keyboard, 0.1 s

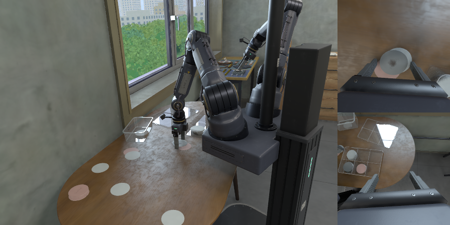R 443 335 1574, -50 86 13, 26 0 97, 88. L 21 635 1160, 0 100 0, 36 0 93, 94. Base. Camera 1398, -2 37 93, 100 6 0

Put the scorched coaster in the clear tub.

L> x16
